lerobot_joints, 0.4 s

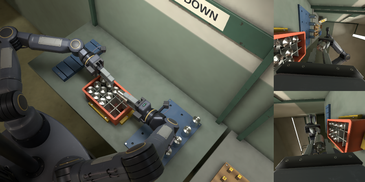R joints 26 31 12 108 54 74 -46, 425 -105 192, 0 99 -16, 0 -16 -99, 35. L joints 53 70 78 109 -11 37 11, 439 7 191, 0 -99 -16, 0 -16 99, 21. Torso joints 510. Base. Camera 79 -458 1138, 37 32 -87, 69 -72 3
{"right_j1.pos": 26.0, "right_j2.pos": 30.8, "right_j3.pos": 11.9, "right_j4.pos": 107.7, "right_j5.pos": 54.1, "right_j6.pos": 74.4, "right_j7.pos": -46.2, "right_grip.pos": 32, "left_j1.pos": 52.8, "left_j2.pos": 70.2, "left_j3.pos": 78.5, "left_j4.pos": 109.0, "left_j5.pos": -11.3, "left_j6.pos": 37.0, "left_j7.pos": 11.4, "left_grip.pos": 20, "t1.pos": 510.2, "forward.pos": 0.0, "left.pos": 0.0, "turn_left.pos": 0.0}

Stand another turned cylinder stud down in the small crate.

{"right_j1.pos": 25.5, "right_j2.pos": 37.4, "right_j3.pos": 15.8, "right_j4.pos": 107.3, "right_j5.pos": 61.2, "right_j6.pos": 74.3, "right_j7.pos": -51.1, "right_grip.pos": 0, "left_j1.pos": 56.2, "left_j2.pos": 78.8, "left_j3.pos": 81.2, "left_j4.pos": 109.3, "left_j5.pos": -9.5, "left_j6.pos": 38.1, "left_j7.pos": 6.2, "left_grip.pos": 20, "t1.pos": 510.4, "forward.pos": 0.0, "left.pos": 0.1, "turn_left.pos": 0.0}
